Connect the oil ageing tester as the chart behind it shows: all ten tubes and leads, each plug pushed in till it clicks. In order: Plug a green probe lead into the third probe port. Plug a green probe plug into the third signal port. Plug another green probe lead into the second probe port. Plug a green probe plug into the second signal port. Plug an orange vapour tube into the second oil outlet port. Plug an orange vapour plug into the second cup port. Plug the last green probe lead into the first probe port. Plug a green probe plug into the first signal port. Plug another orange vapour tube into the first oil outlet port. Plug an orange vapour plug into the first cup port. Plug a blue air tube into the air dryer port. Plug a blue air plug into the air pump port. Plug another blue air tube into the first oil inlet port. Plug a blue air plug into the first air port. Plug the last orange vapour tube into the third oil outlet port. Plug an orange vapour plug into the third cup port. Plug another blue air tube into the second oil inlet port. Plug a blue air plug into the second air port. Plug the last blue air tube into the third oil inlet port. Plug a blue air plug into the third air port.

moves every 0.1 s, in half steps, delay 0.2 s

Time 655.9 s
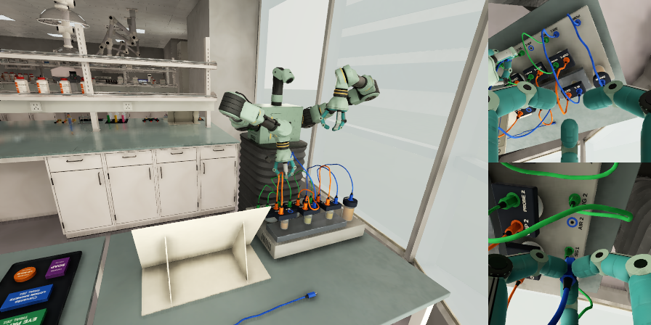C519 R557613520513599491509507599008t500489631i510506632m488506631e494524495 L607549524492600496590508542030t500523632i520489633m480488633e662505572

R506602495
R521584486
R526558482498500499500e529544492
R524536485
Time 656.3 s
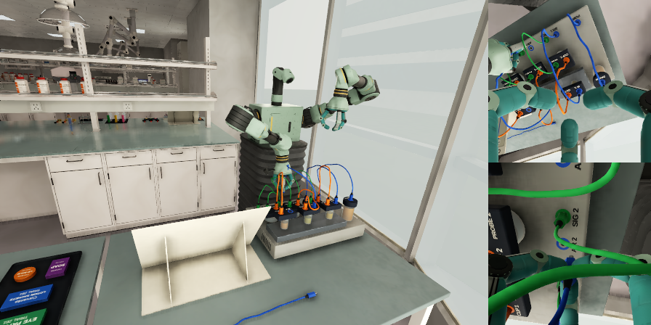C519 R558631519510599491512507599008t500489631i510506632m488506631e500537491 L607549524492600497590508542030t500523632i520489633m480488633e662505572

R515516491
hold
hold
hold
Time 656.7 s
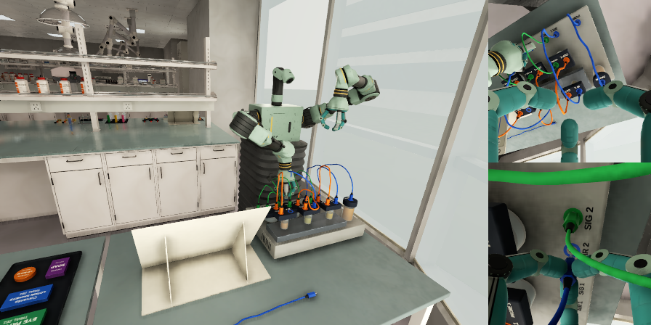C519 R561635517511599491512508599008t500489631i510506632m488506631e504540491 L607549524492600496590508542030t500523632i520489633m480488633e662505572

hold
hold
R499498502 L499498502
hold
L497498500
R499498502
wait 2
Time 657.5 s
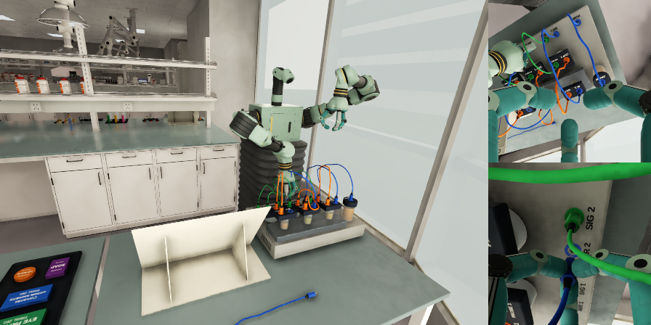C519 R561635517511599491512508599008t500489631i510506632m488506631e504540491 L607549524492600496590508542030t500523632i520489633m480488633e662505572

hold
R500498503500500497500
R502498501500500493500m516489486
R503498502503500487500
R506498502505500481500
R506496502505500481500
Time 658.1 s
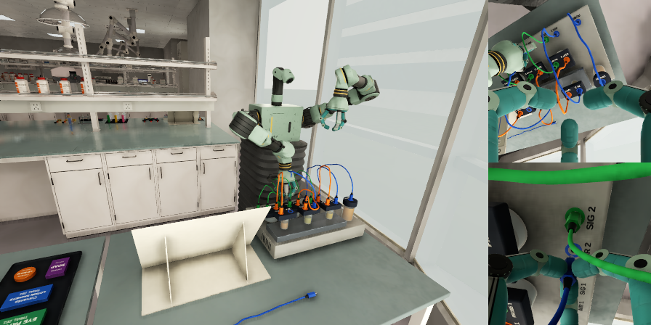C519 R561635517513599491513507599008t500489631i510506632m488506631e502541491 L607549523492600496590508542030t500523632i520489633m480488633e662505572

R505496504502500484500
hold
hold
hold
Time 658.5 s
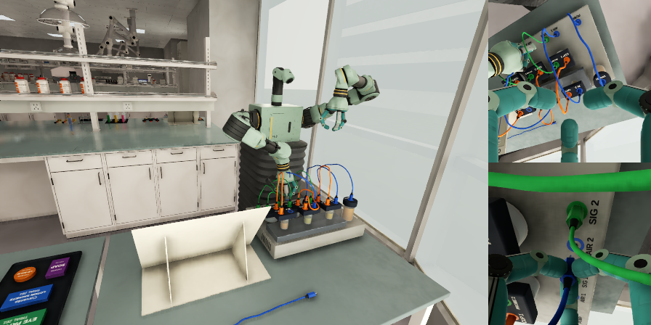C519 R562635517522597493513504599008t500489631i510506632m488506631e496544491 L607549523492600496590508542030t500523632i520489633m480488633e662505572

hold
R500498503500500503500
R500498503501500508500
R500498503501500516500
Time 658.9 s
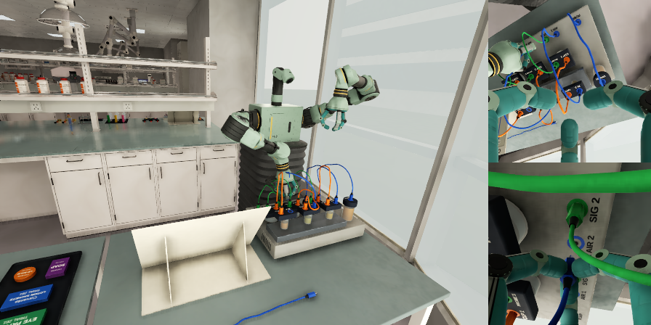C519 R562635517523597493513504599008t500489631i510506632m488506631e495544491 L607549523492600496590508542030t500523632i520489633m480488633e662505572

R499500502501500521500
R500500503501500521500
R500500503501500518500
R499498504
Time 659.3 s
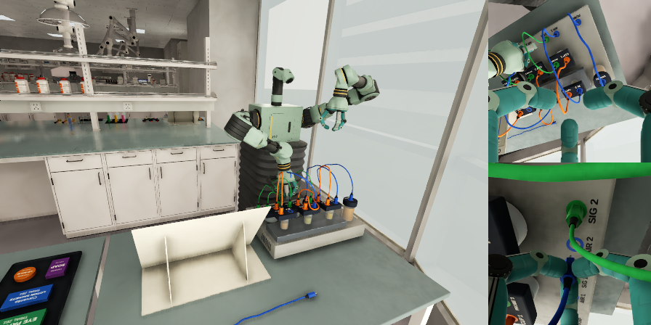C519 R562635517514599494513505599008t500489631i510506632m488506631e502542491 L607549523492600496590508542030t500523632i520489633m480488633e662505572

hold
hold
hold
Rt499510494m517488485
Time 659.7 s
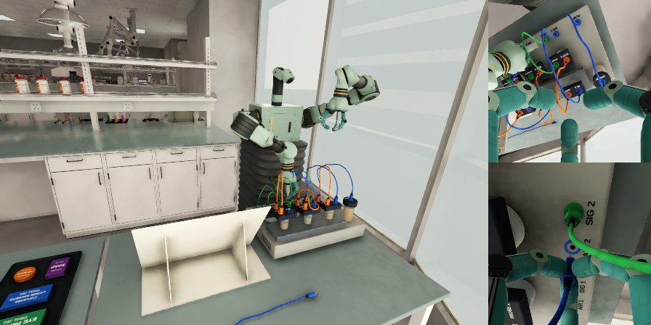C519 R562635517509599494513505599008t500489631i510506632m488506631e505541491 L607549524492600496590508542030t500523632i520489633m480488633e662505572

hold
hold
hold
hold
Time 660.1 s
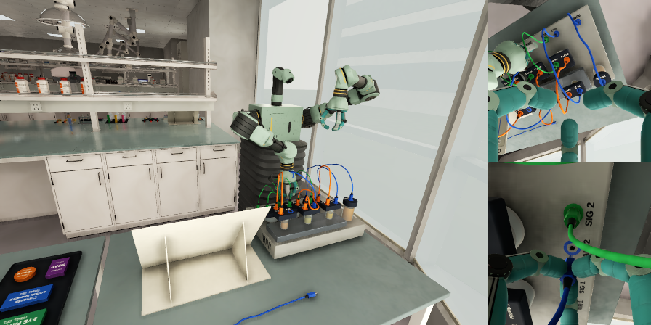C519 R562635517509599494513505599008t500489632i510506632m488506631e505541491 L607549523492600496590508542030t500523632i520489633m480488633e662505572

R499504502
R497510500
R497514500
R499514502
R499512502e507508500
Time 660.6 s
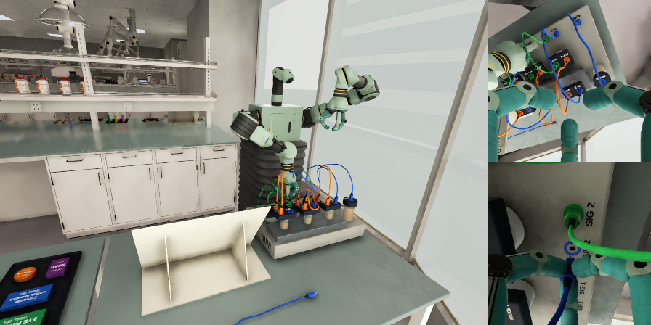C519 R562637517509599494513505599008t500489632i510506632m488506631e505542491 L607549524492600496590508542030t500523632i520489633m480488633e662505572

R500512503
R499512502
R500512503
R499512502
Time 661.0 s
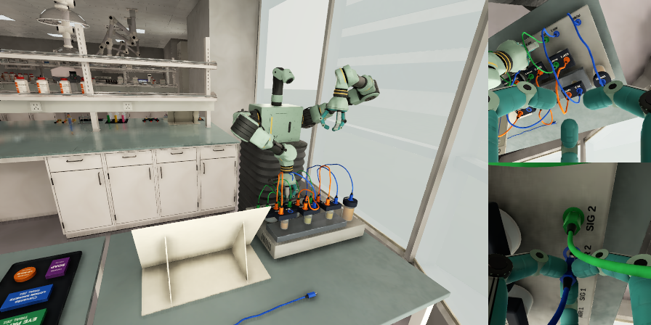C519 R562639517509599494513505599008t500489632i510506632m488506631e505543490 L607549523492600497590508542030t500523632i520489633m480488633e662505572

R499510502
Rt499511494i484492485m518488484
Rt499512492i482491483m520487481
R499504502t499513491i481491482m521487480
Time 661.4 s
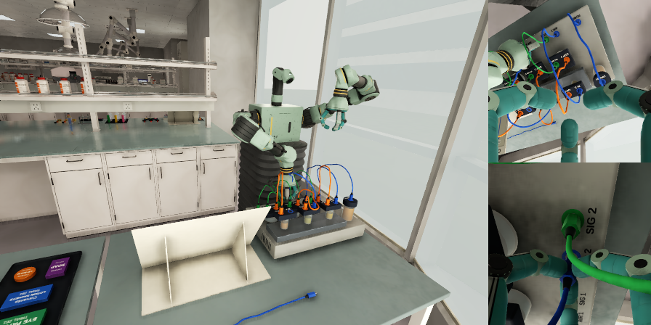C519 R562640517509599494513505599008t500488632i510506631m488506631e506545490 L607549524492600496590508542030t500523632i520489633m480488633e662505572

Rt499513491
Rt499513491
hold
hold
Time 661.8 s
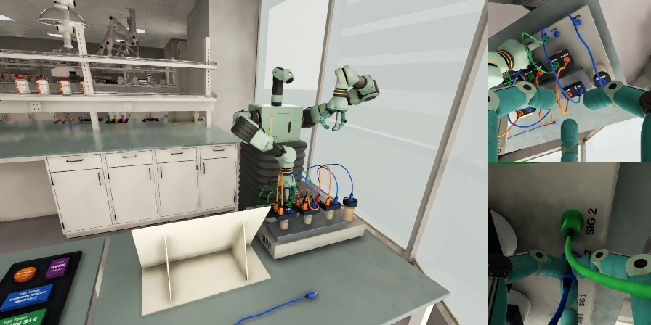C519 R562641517509599494513505599008t500489631i510506631m488506631e506545490 L607549524492600496590508542030t500523632i520489633m480488633e662505572

R499508502
R499514502
R499520502
R499524502m520487481
Rt499513492m519487483
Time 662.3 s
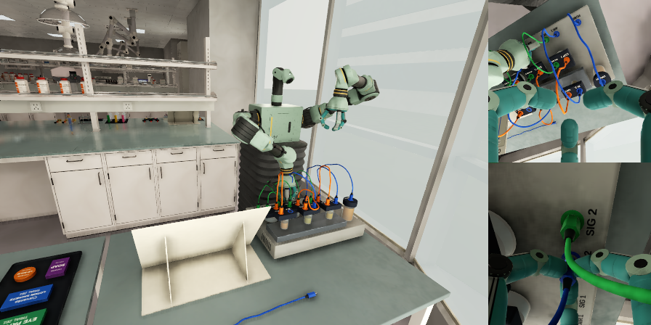C519 R562642517509599494513505599008t500488631i510505631m488506631e506546490 L607549524492600496590508542030t500523632i520489633m480488633e662505572

hold
R499506502t500514490i481490484m520489484
R499500502
hold
R499500502
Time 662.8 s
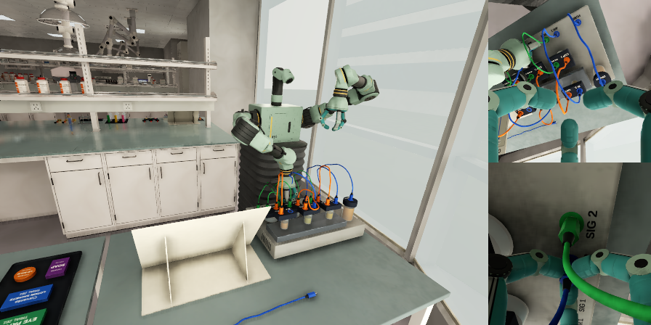C519 R562643517509599494513505599008t500488631i510506631m488506631e506547490 L607549524492600496590508542030t500523632i520489633m480488633e662505572

hold
hold
R499500502t500508495i490494492m511494492
R499498502t500499500i499500500m501500500
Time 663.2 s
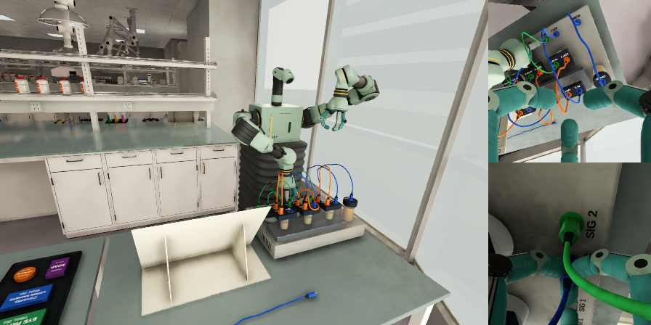C519 R562643517509599494513505599008t500488631i510506631m488506631e506547490 L607549524492600496590508542030t500523632i520489633m480488633e662505572

Rt500498500i501501500m499500500
Rt500497500i503501500m498501500
R499492502t500497500i504502500m497501500
R499484502t500496500m497502500
R494470505
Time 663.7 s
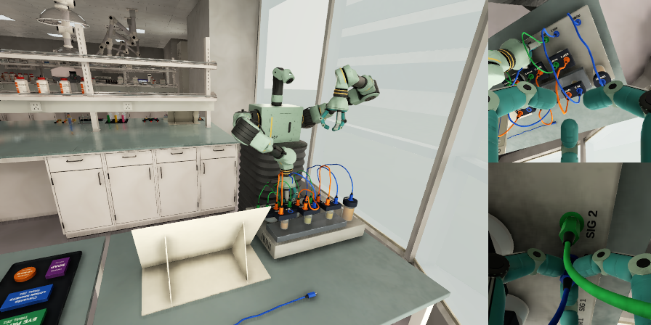C519 R562642517509599494513505599015t500485631i513507631m486508631e506547490 L607549523492600497590508542030t500523632i520489633m480488633e662505572

R487458510i502502500e492464504
R472448524t500498501i502502501m499501501
R460440532i502501501
R455428536i502501501
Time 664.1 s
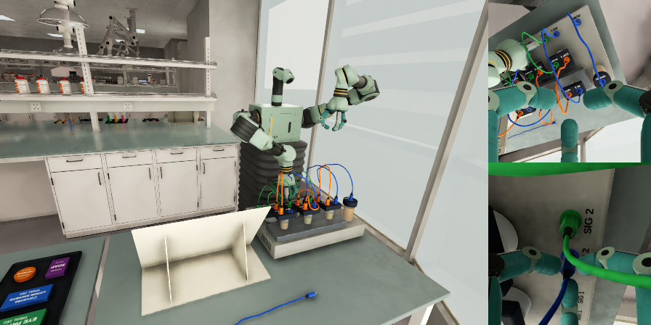C519 R560637518509599494512505599020t500482632i515509632m484509632e504542491 L607549523492600496590508542030t500523632i520489633m480488633e662505572

R461412531
R474390520e461414521
R489372511502500501500e462398529
R496360505e461390538
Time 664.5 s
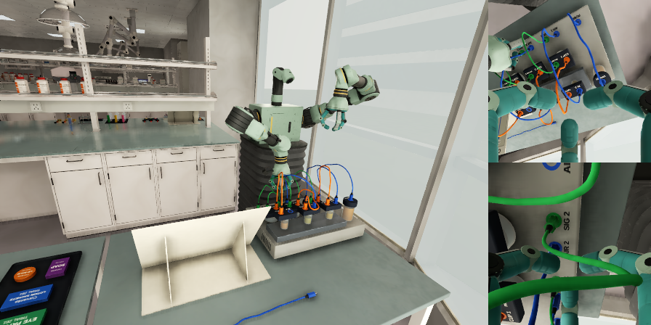C519 R554622523509599493513505599022t500481632i517510633m484510632e498532492 L607549523492600497590508542030t500523632i520489633m480488633e662505572

R499354504500500500500
R499356504
R499364504
R500390503
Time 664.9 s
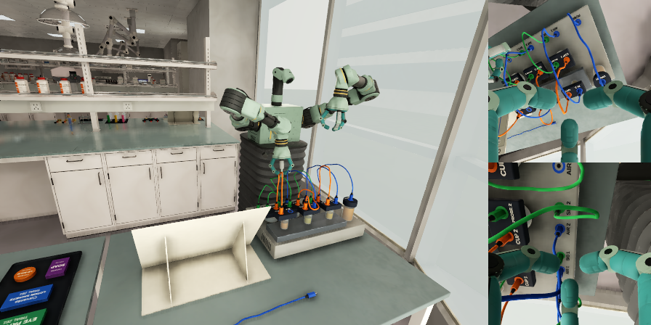C519 R553602523509599493513506599022t500481632i517510633m484510632e491515499 L607549523492600497590508542030t500523632i520489633m480488633e662505572

R500418503
R500452503
hold
L500498503
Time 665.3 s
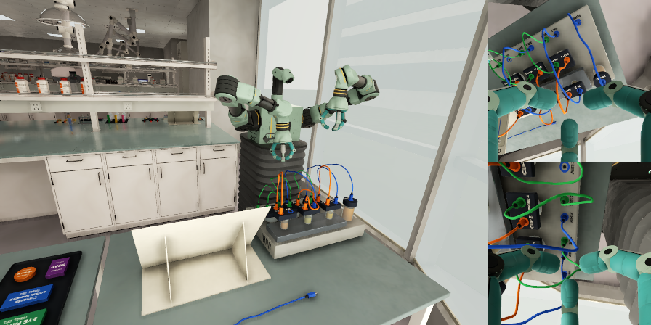C519 R553587523509599493513505599022t500481632i517510633m484510632e486506504 L607549524492600496590508542030t500523632i520489633m480488633e662505572

hold
hold
R499488502500506500500
R499476502503512500500
R497456500507524498500e481484515
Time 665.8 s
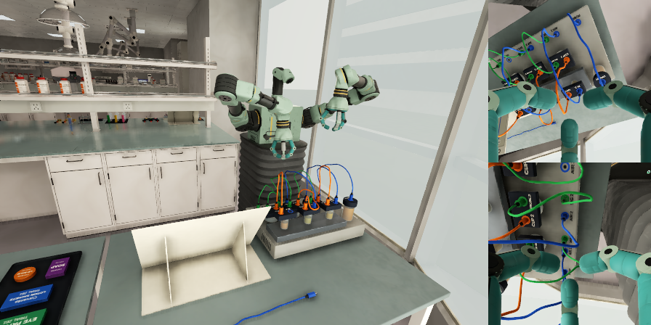C519 R553585523509599494514505599022t500481632i517510633m484510632e485506504 L607549524492600497590508542030t500523632i520489633m480488633e662505572

R497444498511534496500
R495442491514542495500
R492450484515546494500
R489460479516548495500
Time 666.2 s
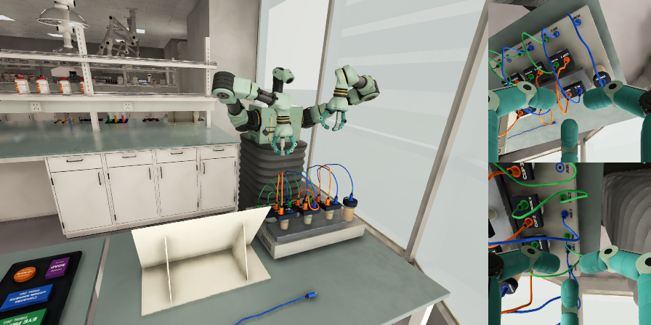C519 R553577522510599498532499595022t500481632i517510633m484510632e481503507 L607549524492600496590508542030t500523632i520489633m480488633e662505572

R488466476515548494500
R487468475515548494500
R487468475514548495500
R487468475515548497500
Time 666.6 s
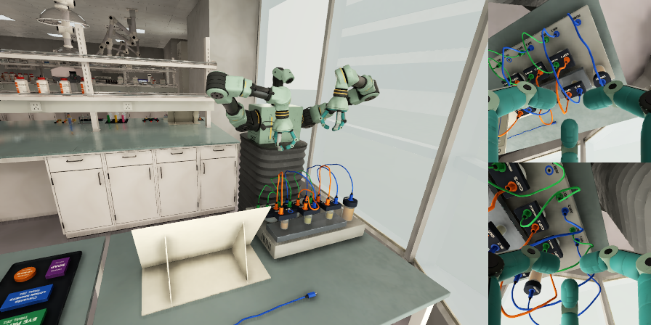C519 R551573519513599502553491584022t500481632i517510633m484510632e475505508 L607549523492600496590508542030t500523632i520489633m480488633e662505572

R488468476515550497500
R490468474516550495500
R490470474515550494500
R487470475515548494500e474504510
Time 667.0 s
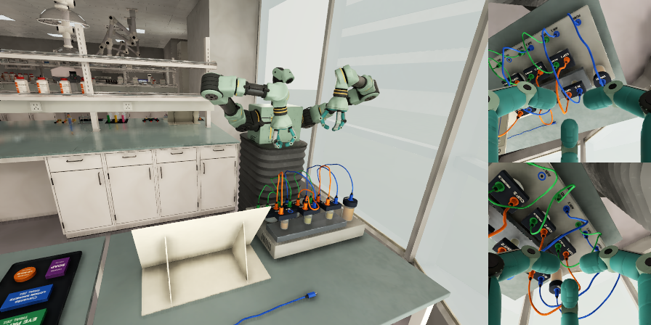C519 R550568515517598507573483566022t500481632i517510633m484510632e469506510 L607549524492600496590508542030t500523632i520489633m480488633e662505572

R487472477514544495500
R491476483511536496500
R494482488507526498500
R496488495504514498500
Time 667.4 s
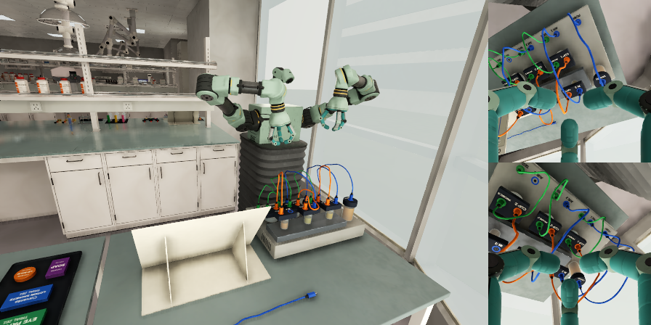C519 R548563510522597510587476544022t500481632i517510633m484510632e465507512 L607549523493600496590508542030t500523632i520489633m480488633e662505572

hold
hold
hold
hold
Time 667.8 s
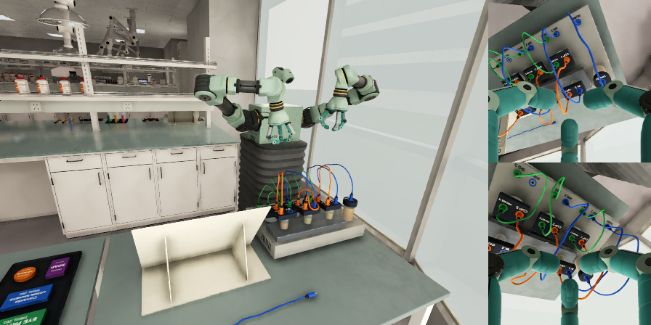C519 R547562509523597510589474538022t500481632i517510633m484510632e464507512 L607549523492600497590508542030t500523632i520489633m480488633e662505572

hold
R502498504
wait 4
B498507500
B493519500
B488534499
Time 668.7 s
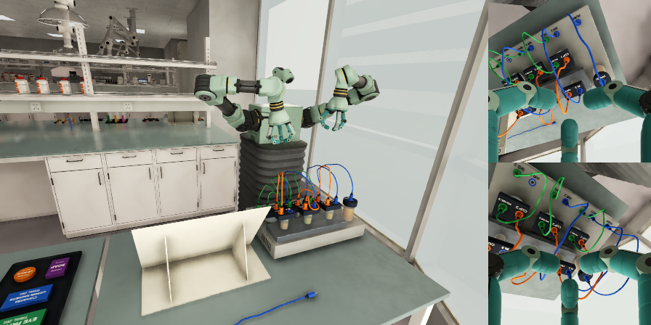C519 R548562509523597510589474538022t500481632i517510633m484510632e464507512 L607549523493600497590508542030t500523632i520489633m480488633e663505573

B484546499
B481556499
B478561500
B478561499
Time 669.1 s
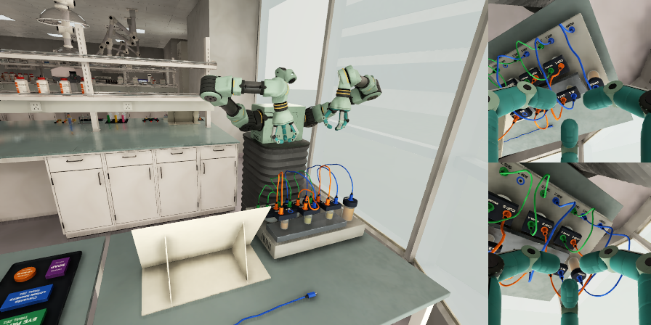C519 R558562519524597510589474538022t500481632i517510633m484510632e478506524 L617549533493600497591508542030t500523632i520489633m480488633e677505585

B480557499
B483550499
B486539500
B491526500
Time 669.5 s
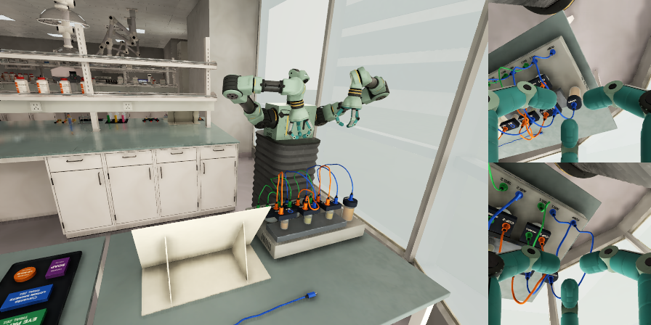C519 R578562538523597510589475538022t500481632i517510633m484510632e495507541 L637549552492600496591509541030t500523632i520489633m480488633e694505600

B496512500
B499505497
B500504492
B500508486
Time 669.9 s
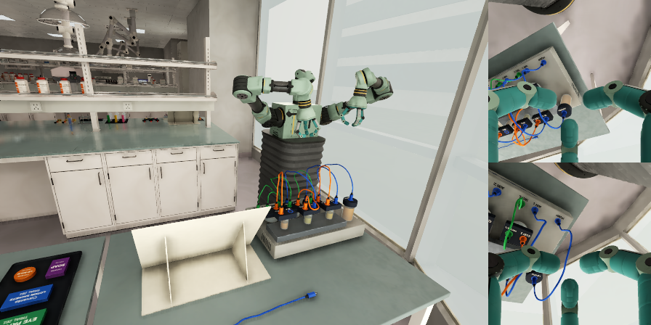C519 R585562544523597510589475538022t500481632i517510633m484510632e500508546 L644549557492600496591509541030t500523632i520489633m480488633e699505605

B500512481
B500516475
B501521469
B501524464
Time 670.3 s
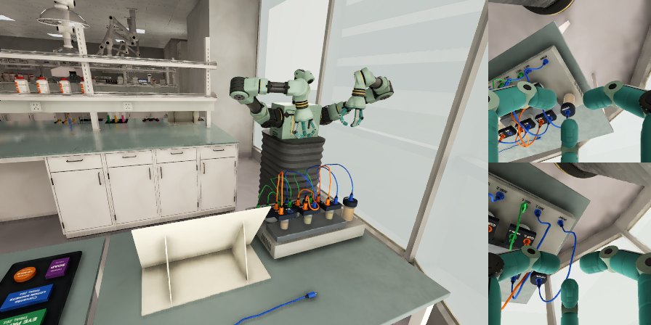C519 R582563544524597509590474534022t500481632i517510633m484510632e500507552 L642549555493600497592508538030t500523632i520489633m480488633e701505601

B501528458
B501530453
B502534447
B502537443
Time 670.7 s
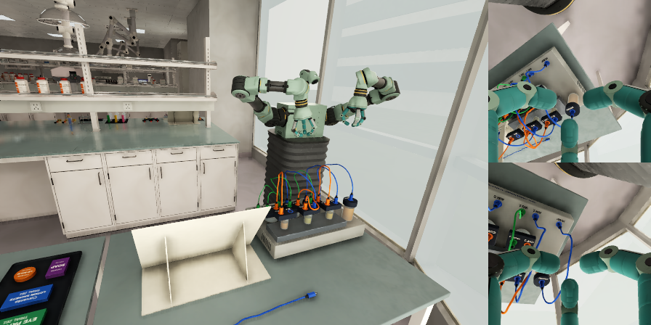C519 R582562549525597507594474524022t500481632i517510633m484510632e500507566 L643549554492600498596508528030t500523632i520489633m480488633e705505592

B502540438
B503543435
B503545430
B503548426
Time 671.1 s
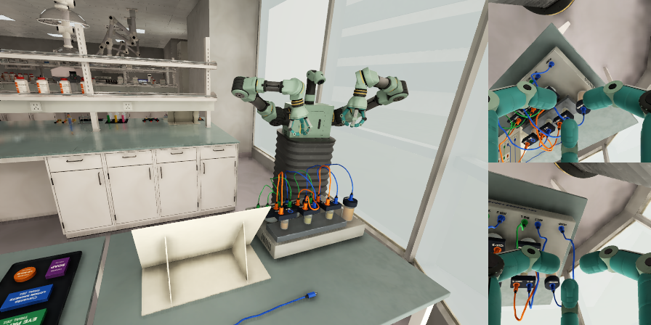C519 R581562557526597502596474506022t500481632i517510633m484510632e503507587 L641549550492600499599508509030t500523632i520489633m480488633e710505578

B503550423
B504553420
B505554417
B505556414
